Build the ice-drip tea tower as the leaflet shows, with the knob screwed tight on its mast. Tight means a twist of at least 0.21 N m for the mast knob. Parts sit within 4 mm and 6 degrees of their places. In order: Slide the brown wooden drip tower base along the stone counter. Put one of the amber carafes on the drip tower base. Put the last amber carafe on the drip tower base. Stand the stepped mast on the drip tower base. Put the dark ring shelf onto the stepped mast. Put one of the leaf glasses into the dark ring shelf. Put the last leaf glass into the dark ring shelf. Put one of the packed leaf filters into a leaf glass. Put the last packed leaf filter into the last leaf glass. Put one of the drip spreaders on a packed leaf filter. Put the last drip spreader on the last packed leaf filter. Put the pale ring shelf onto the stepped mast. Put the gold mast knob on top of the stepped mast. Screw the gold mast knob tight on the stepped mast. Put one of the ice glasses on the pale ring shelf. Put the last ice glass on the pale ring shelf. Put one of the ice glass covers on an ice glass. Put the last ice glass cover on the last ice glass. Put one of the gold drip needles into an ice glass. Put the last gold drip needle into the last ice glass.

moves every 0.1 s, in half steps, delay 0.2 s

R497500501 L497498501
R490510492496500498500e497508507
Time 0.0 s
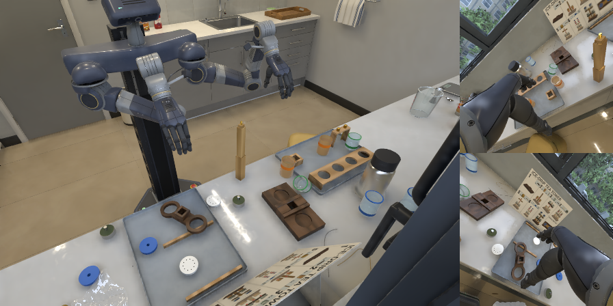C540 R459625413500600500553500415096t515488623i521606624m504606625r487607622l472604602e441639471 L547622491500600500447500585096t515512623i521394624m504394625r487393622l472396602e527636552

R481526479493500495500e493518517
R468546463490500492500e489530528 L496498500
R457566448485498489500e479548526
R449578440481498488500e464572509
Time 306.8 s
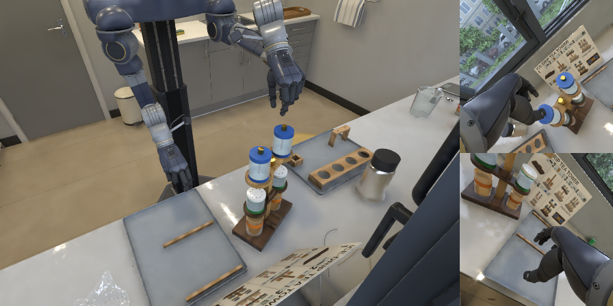C540 R457662403500600500556500417072t515503624i524590625m507590625r490540566l478539559e415646487 L533588400500600498461502592017t515476624i515431626m506457574r490460566l479461559e544583486

hold
hold
hold
hold
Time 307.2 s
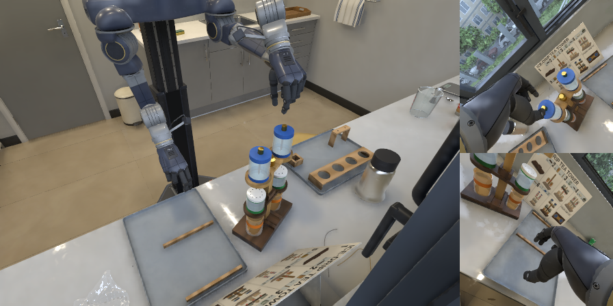C540 R457662403500600500556500417072t515503624i524590625m507590625r490540566l478539559e415646487 L534588401500600498462501592017t515476624i515431626m506457574r490460567l479461559e544583487

L497496501
hold
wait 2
R519504497494496493500 L508502527498498499500t500504500i500496500e518508520
R542510492485490485500 L519504558497496497500t500512500i500488500
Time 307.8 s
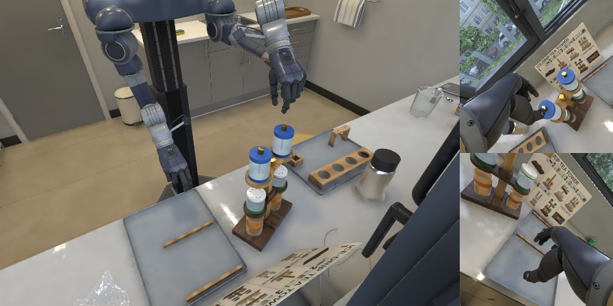C540 R457662403500600500556500417072t515503624i524590625m507590625r490540566l478539559e415646487 L534588401500600498462501592017t515476624i515431626m506457574r490460567l479461559e544583487

R567516489475484477500 L533508587493492495500t500519500i500481500
R585522483469482470500 L540510607491490496500
R595526479467480465500 L544510620491490496500
R598528478465478464500 L544510620492490494500e533548594
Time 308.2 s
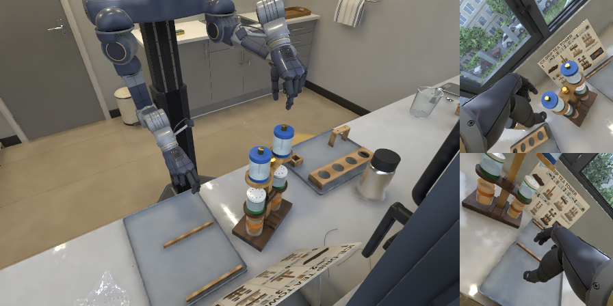C540 R468665400513598487562482423072t515503624i524590625m507590625r490540566l478539559e407647488 L539590415503600494458506590040t515491624i515415626m506457574r490460567l479461559e552591499

R586524479468480467500 L538510607493490495500
R570520481472484473500 L532510591495492496500
R559516483477488477500 L526508578497492497500
R549514486481490479500 L521506565496494498500
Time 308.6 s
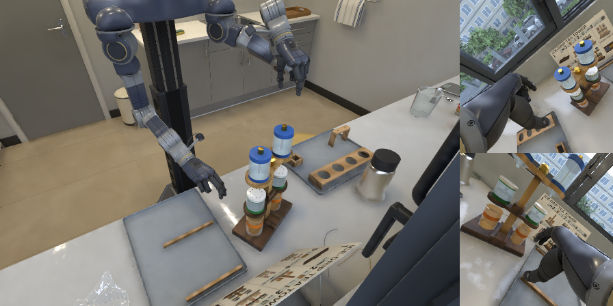C540 R489670394538587469565451442072t515503624i524590625m507590625r490540566l478539559e409647487 L549592438507599487451514586047t515496624i515411626m506457574r490460567l479461559e558602518

R535510489485492485500 L514504549498496499500
R516504493 L507500525
R503498499497500497500 L500498506
hold
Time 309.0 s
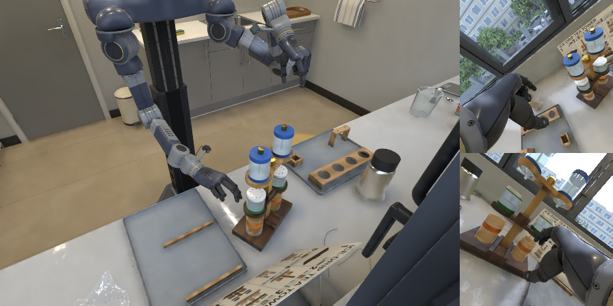C540 R500673391551577462562437453072t515503624i524590625m507590625r490540566l478539559e414647485 L554593451509598485448517584047t515496624i515411626m506457574r490460567l479461559e558606526

hold
hold
hold
R499496502
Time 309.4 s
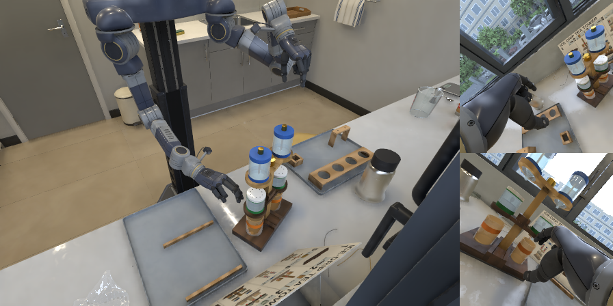C540 R500673391551577461561436453072t515503624i524590625m507590625r490540566l478539559e414647485 L554593451509599486448517584047t515496624i515411626m506457574r490460567l479461559e558606526

hold
R499498502
hold
hold
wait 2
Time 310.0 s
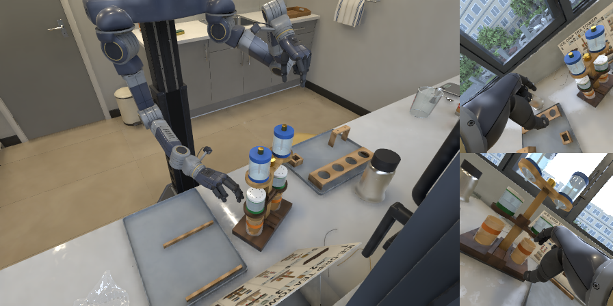C540 R500672391551577461561436453072t515503624i524590625m507590625r490540566l478539559e414647485 L554593451509599486448517584047t515496624i515411626m506457574r490460567l479461559e558606526

hold
R504498495
R508498490
R508498490 L498500499
R508498492
R504498495
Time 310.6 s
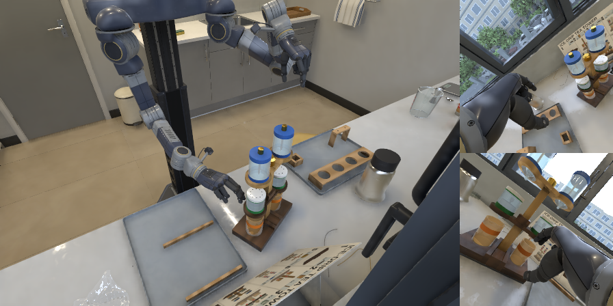C540 R502672389551577461561436453072t515503624i524590625m507590625r490540566l478539559e417646484 L554593451509599486448517584047t515496624i515411626m506457574r490460567l479461559e558606526

R503498497
R503498499
R503500499i500501500
R501500498
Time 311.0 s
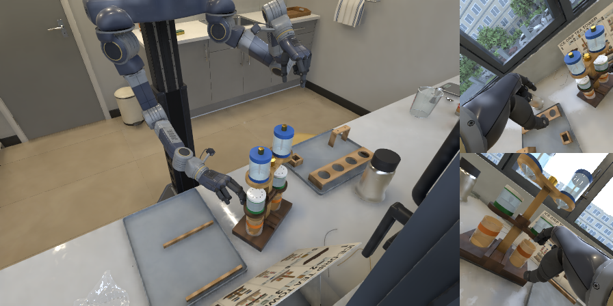C540 R503672388551577461561436453072t515503624i524589625m507590625r490540566l478539559e419646484 L554593451509599486448517584047t515496624i515411626m506457574r490460567l479461559e558606526

hold
hold
hold
hold
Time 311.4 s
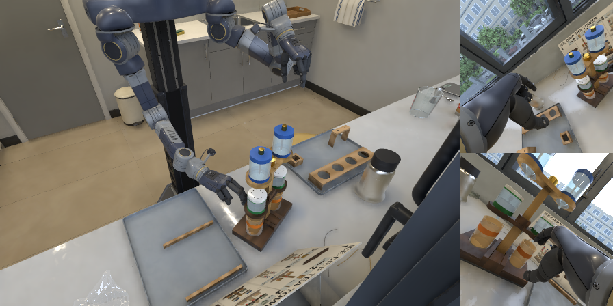C540 R503672388551577461561436453072t515503624i524590626m507590625r490540566l478539559e419646483 L554593451509599486448517584047t515496624i515411626m506457574r490460567l479461559e558606526

hold
Ri500501500
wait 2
R479498513
R460496524i500502500
R444488531501504503500i500500499
R436478530503508503500i500499500
R434468524505512504500
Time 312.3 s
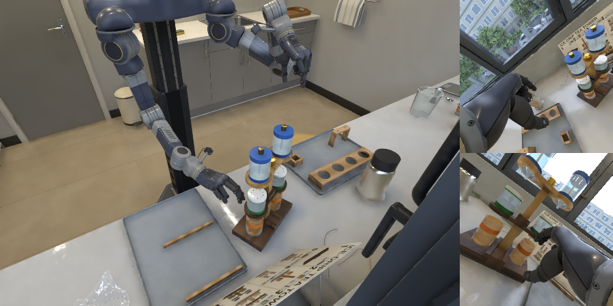C540 R498672391551577461561436453073t515503624i524591626m507590625r490540566l478539559e409647486 L554593451509599486448517584047t515496624i515411626m506457574r490460567l479461559e558606526

R435464521505514504500 L497498501
R432460524505514504500e429490514
R422458526507516505500e437486526
R416456526508518506500
